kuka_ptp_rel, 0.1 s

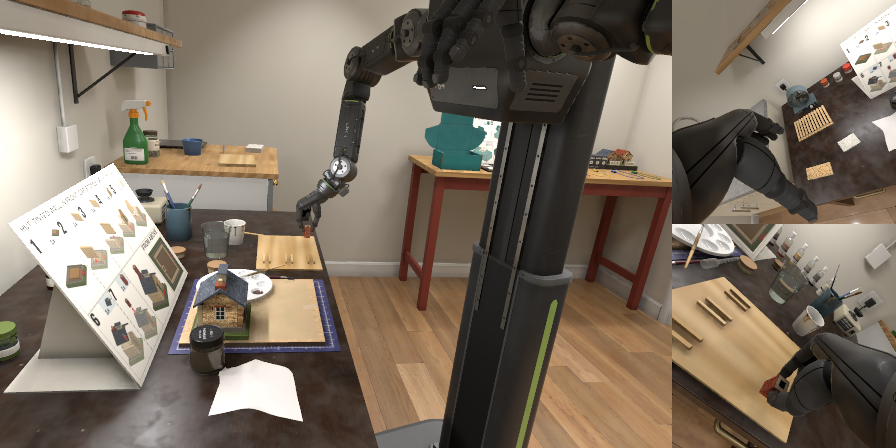R joints -6 81 -72 98 -48 -34 146, 231 -472 54, 0 0 -100, 97 -25 0, 6, tips 12 25 104, 13 50 105, 5 37 59, -8 34 52, -18 33 47. L joints -58 81 78 131 79 -77 33, 398 373 487, 0 0 -100, -100 0 0, 81, tips 13 10 103, 18 -89 104, 3 -90 105, -11 -90 102, -24 -88 86. Torso joints 886. Base. Camera 667 704 478, -39 -87 -31, -92 39 7

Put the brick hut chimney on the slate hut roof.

R: PTP_REL {A1 -0.22, A2 3.52, A3 0.07, A4 3.70, A5 0.88, A6 -0.58, A7 0.13}
R: GRIP(0.0)
